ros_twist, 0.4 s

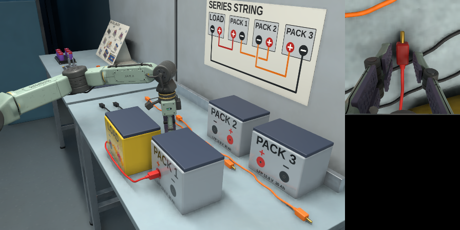R 848 -60 27, 7 -2 -100, -28 -96 0, 30. Base. Camera 469 -1013 577, 34 84 -42, 93 -38 0

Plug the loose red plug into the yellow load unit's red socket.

twist: {linear: {x: -0.008, y: 0.003, z: -0.001}, angular: {x: 0.00, y: -0.01, z: 0.00}}
gripper: {position: 0.009}
cmd_vel: {linear: {x: 0.000, y: 0.000}, angular: {z: 0.000}}
